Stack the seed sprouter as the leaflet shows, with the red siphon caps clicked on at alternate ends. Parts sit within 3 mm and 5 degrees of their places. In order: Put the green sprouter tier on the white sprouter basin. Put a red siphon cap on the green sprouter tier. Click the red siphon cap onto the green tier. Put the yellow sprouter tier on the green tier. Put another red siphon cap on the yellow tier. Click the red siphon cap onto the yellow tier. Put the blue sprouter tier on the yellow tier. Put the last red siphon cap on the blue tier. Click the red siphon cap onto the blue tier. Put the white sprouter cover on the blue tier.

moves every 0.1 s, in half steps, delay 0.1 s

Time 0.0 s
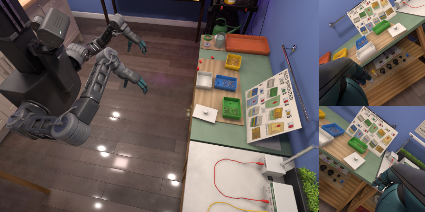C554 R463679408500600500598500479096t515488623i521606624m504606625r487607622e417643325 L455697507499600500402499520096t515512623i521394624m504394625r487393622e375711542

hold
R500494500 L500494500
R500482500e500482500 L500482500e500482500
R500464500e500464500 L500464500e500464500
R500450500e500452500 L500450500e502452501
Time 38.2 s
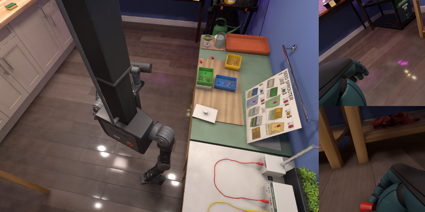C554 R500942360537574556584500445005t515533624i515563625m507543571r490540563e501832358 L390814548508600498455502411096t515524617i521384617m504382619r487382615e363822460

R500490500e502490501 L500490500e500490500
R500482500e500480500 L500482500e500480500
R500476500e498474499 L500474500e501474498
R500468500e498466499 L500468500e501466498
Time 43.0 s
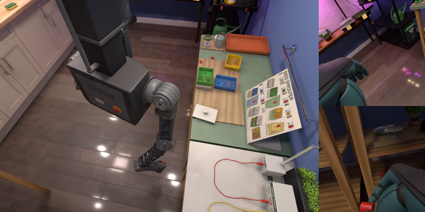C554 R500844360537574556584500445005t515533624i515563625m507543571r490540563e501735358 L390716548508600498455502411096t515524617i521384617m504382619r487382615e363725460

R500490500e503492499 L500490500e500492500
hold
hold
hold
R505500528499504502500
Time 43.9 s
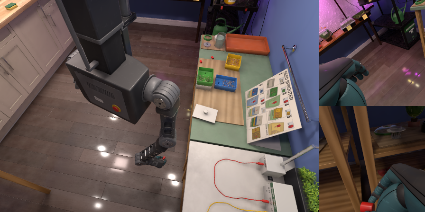C554 R502842370538577552580501440005t515533624i515563625m507543571r490540563e507733363 L390714548508600498455502411096t515524617i521384617m504382619r487382615e363722460

R516490614497518510500
R519484614497518510500
R515480613499518511500
R514476611502518513500
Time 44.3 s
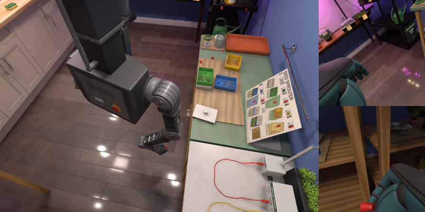C554 R505840393540580544571503430005t515533624i515563625m507543571r490540563e516732373 L390714548508600498455502411096t515524617i521384617m504382619r487382615e363722460

R515472609504518514500
R518466608506518515500
R516460607506518517500
R514452602510520519500
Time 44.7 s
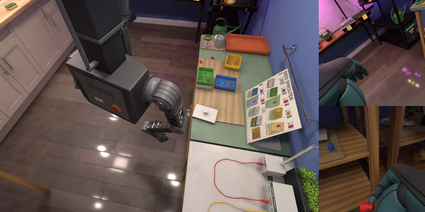C554 R508835415538583541561511421005t515533624i515562625m507543571r490540563e523730382 L390714548508600498455502411096t515524617i521384617m504382619r487382615e363722460

R514446597513520521500
R516440594516520525500
R516436591518522526500
R514428586520524530500
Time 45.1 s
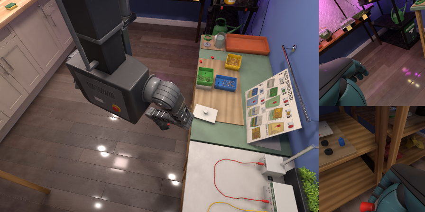C554 R510825436531585543546526415005t515533624i515562625m507543571r490540563e532726387 L390714548508600498455502411096t515524617i521384617m504382619r487382615e363722460

R513422578524526532500
R516418571527528533500
R519414565529530534500
R517408560530532537500
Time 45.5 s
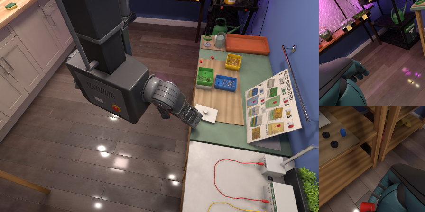C554 R513809452521583552522548415005t515533624i515562625m507543571r490540563e543721386 L390714548508600498455502411096t515524617i521384617m504382619r487382615e363722460

R516404553529536539500
R518402546530538540500
R520402543530542540500
R522400538528542541500
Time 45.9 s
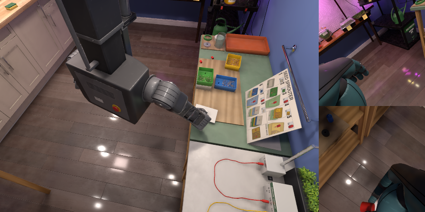C554 R516789464514575564486566426005t515533624i515562625m507543571r490540563e552716379 L390714548508600498455502411096t515524617i521384617m504382619r487382615e363722460

R524396534524544539500
R527396529520544538500
R530396528517542539500
R536398527513540539500
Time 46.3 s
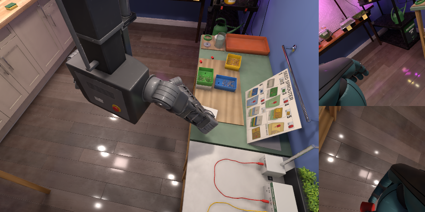C554 R521768472516567572448568448005t515533624i515562625m507543571r490540563e558711372 L390714548508600498455502411096t515524617i521384617m504382619r487382615e363722460

R542398523506538538500
R547398522502534538500
R554402523497530537500
R564408524495526538500
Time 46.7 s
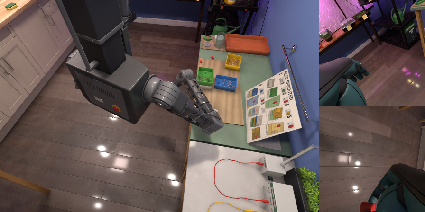C554 R529747477518568571420552470005t515533624i515562625m507543571r490540563e563706368 L390714548508600498455502411096t515524617i521384617m504382619r487382615e363722460

R573414525493524537500
R582422525493522537500
R590432527493522537500e509490525
R597446531497522535500
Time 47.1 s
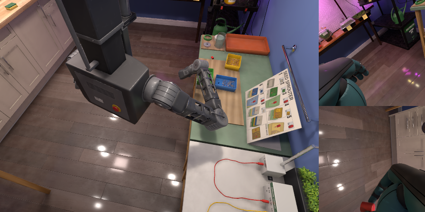C554 R543730481511575565405528484005t515533624i515562625m507543571r490540563e568701370 L390714548508600498455502411096t515524617i521384617m504382619r487382615e363722460

R598460534501524531500
R598474534506526522500 L500500500
R596488533510526515500
R590502532514526508500
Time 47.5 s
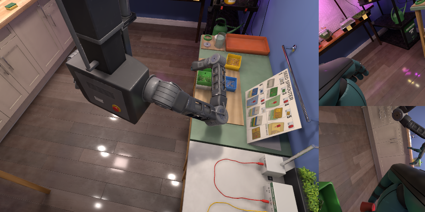C554 R562720488505577564400506501005t515533624i515562625m507543571r490540563e568700375 L390714548508600498455502411096t515524617i521384617m504382619r487382615e363722460

R581512531514526503500
R563526526511520501500
R545536518507514499500
R523544508504508500500
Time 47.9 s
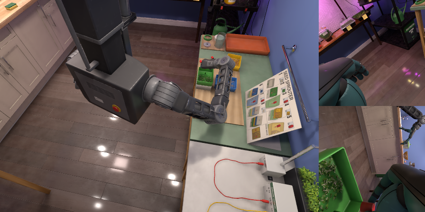C554 R579722494513571569402501517005t515533624i515562625m507543571r490540563e567701378 L390714548508600498455502411096t515524617i521384617m504382619r487382615e363722460

R506544501503504499500
R500530500
hold
hold
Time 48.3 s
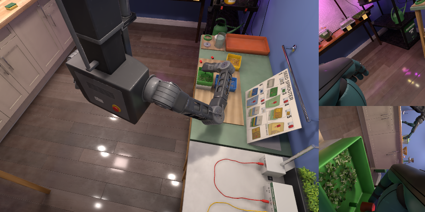C554 R582730495515570570402500521005t515533624i515562625m507543571r490540563e565704378 L390714548508600498455502411096t515524617i521384617m504382619r487382615e363722460

hold
Rt499502500
hold
hold
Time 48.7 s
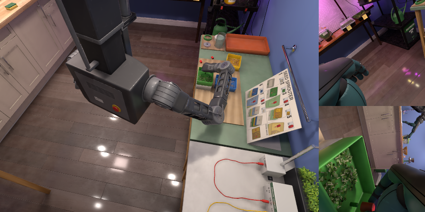C554 R582730495515570570402500521005t515533624i515562625m507543571r490540563e565704378 L390714548508600498455502411096t515524617i521384617m504382619r487382615e363722460

hold
hold
R498504499
R497508498
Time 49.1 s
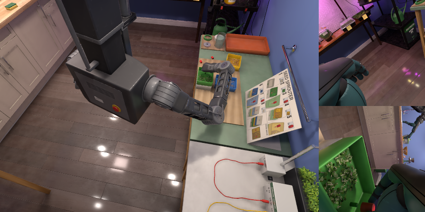C554 R582730495515570570402501521005t514533624i515562625m507543571r490540563e565704378 L390714548508600498455502411096t515524617i521384617m504382619r487382615e363722460

R497510498
R498510499499500502500
R500512500
R500512500
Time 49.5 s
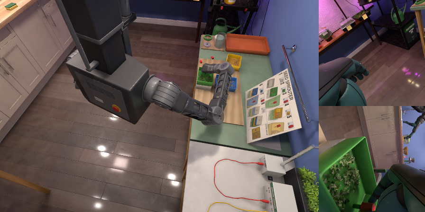C554 R582732495515570570402500521005t514533624i515562625m507543571r490540563e565704378 L390714548508600498455502411096t515524617i521384617m504382619r487382615e363722460

R498514499
R498514499
R500516500t501503499
R500516500
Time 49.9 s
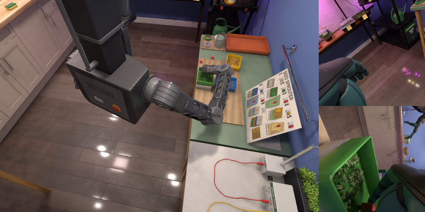C554 R581735495515570570402500521005t514533624i515562625m507543571r490540563e564705378 L390714548508600498455502411096t515524617i521384617m504382619r487382615e363722460

R500510500
hold
hold
R500502500t501502500
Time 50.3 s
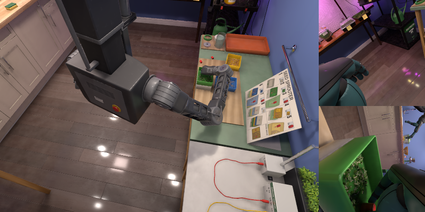C554 R582737495515570570402500521005t515533624i515562625m507543571r490540563e564706378 L390714548508600498455502411096t515524617i521384617m504382619r487382615e363722460

Rt500501500i500499500
Rt500499500i500501500
R500500500t500497500i500504500
R500498500t500495500i500506500
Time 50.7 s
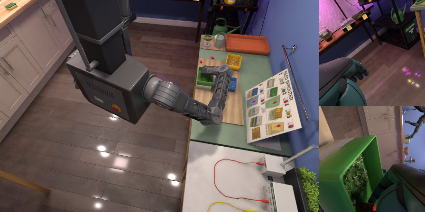C554 R582737495515570570402500521006t515532624i515563625m507543571r490540563e564706378 L390714548508600498455502411096t515524617i521384617m504382619r487382615e363722460

R500494500t500498500i499502500m500500501r500500501
R500480500493504501500t500496500i499502500m500500502r500500502
R501466503485508503500t501499500i500499500r500500503
R501462507467514509500m500500502
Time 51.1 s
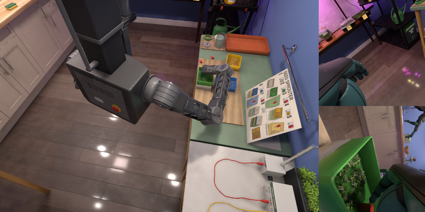C554 R581734495516572567403500523012t514528624i515567625m507543572r490540564e564705378 L390714548508600498455502411096t515524617i521384617m504382619r487382615e363722460

R497468510453520515500t500501500m499500502
R495470513446524518500t500504500i500498500m499500500r500500499
R494474515445524520500i500496500m500500501r500500501
R493478517446524523500i500498499m500501500r500500499
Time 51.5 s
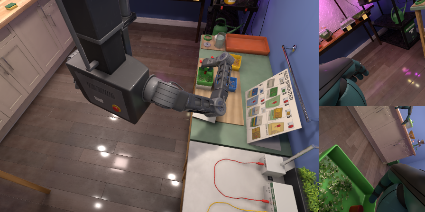C554 R581729495515591539407500536010t515530624i515566625m506543573r490540565e568698387 L390714548508600498455502411096t515524617i521384617m504382619r487382615e363722460

R491480520450524525500i500497500m500500501r500500501
R490486517456520521500t500502500i500498500m500500499r500500499
R491494516467516518500t500502499m500500498r500500499
R495498509481510510500m500500501r500500501
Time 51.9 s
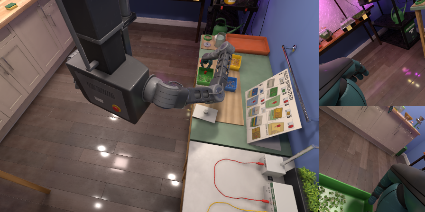C554 R579726498503600505414500550006t515532624i516562625m506543573r490540565e567690404 L390714548508600498455502411096t515524617i521384617m504382619r487382615e363722460

Rt500499500i500501500r500500501
Ri500501500
R500500500500500500500
hold
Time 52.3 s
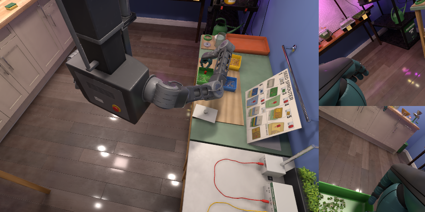C554 R578725498500600500415500553006t515532624i516563625m506543575r490540566e566688408 L390714548508600498455502411096t515524617i521384617m504382619r487382615e363722460

hold
R500512500
R500524500
R500532500
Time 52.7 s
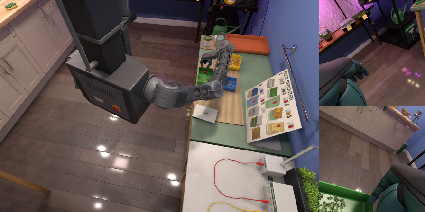C554 R578727498500600500415500553006t515532624i516563625m506543575r490540566e566688408 L390714548508600498455502411096t515524617i521384617m504382619r487382615e363722460

R501530498
R501524498
R501520498
R500518500t500499500
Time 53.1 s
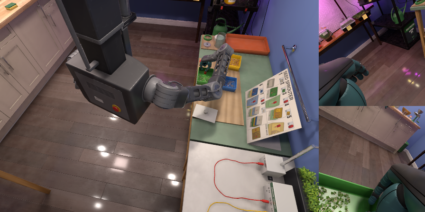C554 R579732498500600500415500553006t515532624i516563625m506543575r490540566e565690408 L390714548508600498455502411096t515524617i521384617m504382619r487382615e363722460

R498524499
R497526498t498498501
R497520498t497498501
R495506497t496498501
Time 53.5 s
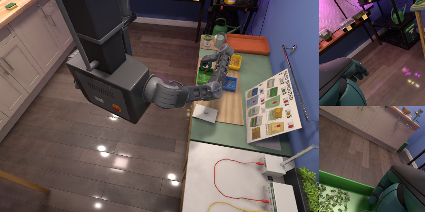C554 R579732498500600500415500553005t518533624i516563625m506543575r490540566e565690408 L390714548508600498455502411096t515524617i521384617m504382619r487382615e363722460

R493488496t495497501
R495470497
R499454502
R501464503t501500500
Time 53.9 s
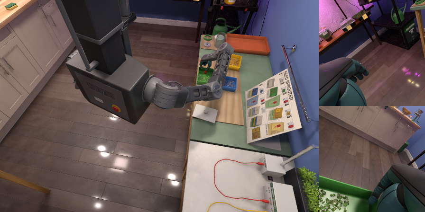C554 R578729498500600500415500553008t513530625i516563625m506543575r490540566e565689408 L390714548508600498455502411096t515524617i521384617m504382619r487382615e363722460

hold
Rt502501500
Rt501501500
R500496500
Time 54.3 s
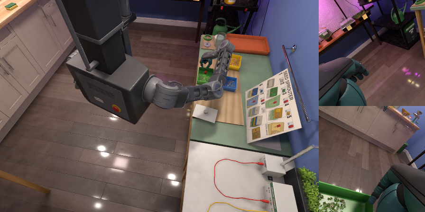C554 R578726498500600500415500553007t515531625i516563625m506543575r490540566e566688408 L390714548508600498455502411096t515524617i521384617m504382619r487382615e363722460

R500480500
R500462500e510482499
R502452501
R503454499
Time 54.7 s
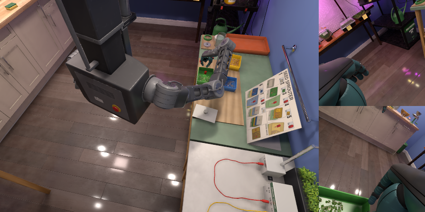C554 R578720498500600500415500553007t515531625i516563625m506543575r490540566e567687408 L390714548508600498455502411096t515524617i521384617m504382619r487382615e363722460

R498472499
R498488499
hold
hold
B500500501
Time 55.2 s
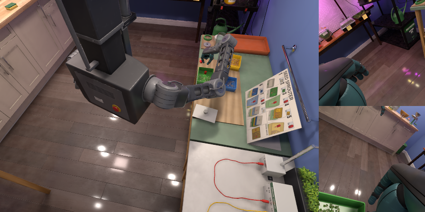C554 R578715498500600500415500553007t515531625i516563625m506543575r490540566e568684409 L390714548508600498455502411096t515524617i521384617m504382619r487382615e363722460

B501497507
B503490517
B505483529
B507475540
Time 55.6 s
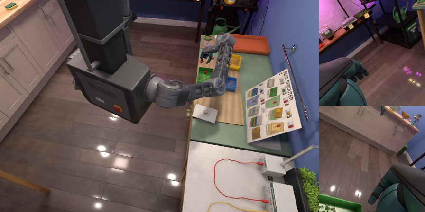C554 R577716502500600500414500550007t515531625i516563625m506543575r490540566e569684411 L387714546508600498457502410096t515524617i521384617m504382619r487382615e363722458

B509468551
B510462561
B509456570
B507452576
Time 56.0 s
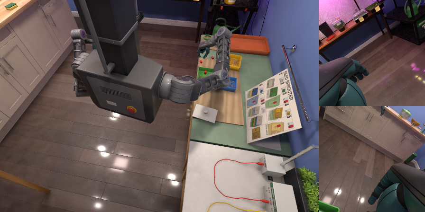C554 R573715518500600500407500537007t515531625i516563625m506543575r490540566e578684425 L379714533508600499471502404096t515524617i521384617m504382619r487382615e368722444

B505448580
B502446583
B499445584
B497446583
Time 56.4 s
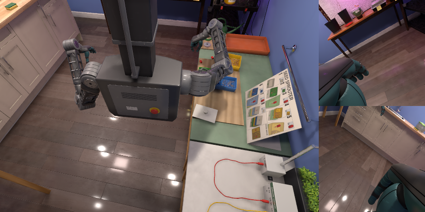C554 R562715536500600500401500515007t515531625i516563625m506543575r490540566e587684447 L369714506508600501494502400096t515524617i521384617m504382619r487382615e378722419

B494448579
B490452574
B489458568
B489464560
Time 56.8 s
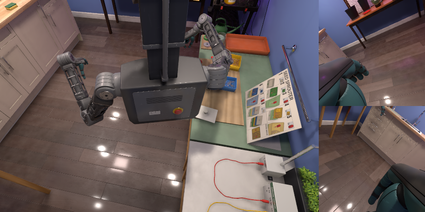C554 R548715546500600499400500493007t515531625i516563625m506543575r490540566e592684466 L367714475508600503516502401096t515524617i521384617m504382619r487382615e395722391

B490471550
B491478539
B493485528
B496492516
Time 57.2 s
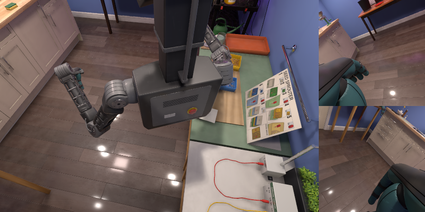C554 R537715549500600500402500479007t515531625i516563625m506543575r490540566e592684476 L367714454507600504529502404096t515524617i521384617m504382619r487382615e408722373

hold
hold
hold
hold
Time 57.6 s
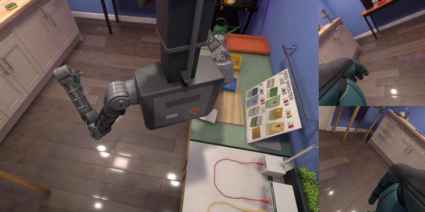C554 R535715549500600500403500478007t515531625i516563625m506543575r490540566e591684478 L367714451507600504531502405096t515524617i521384617m504382619r487382615e410722370

hold
hold
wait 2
Rt500492502i500505501m500502504r500500501
Rt497471502i499532499m499511522r500500513
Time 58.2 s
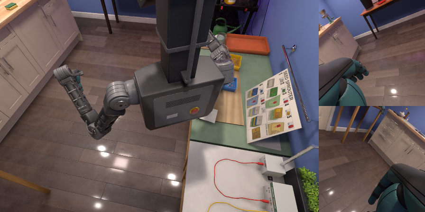C554 R536715549500600500403500478007t515531625i516563625m506543575r490540566e591684478 L367714451507600504531502405096t515524617i521384617m504382619r487382615e410722370

Rt499452494i499553490m497546539r497524542
Rt501448485i504556482m498577530r496562546
Rt500463483i503533485m499574509r495588522
Rt500479487i503513492r500567498
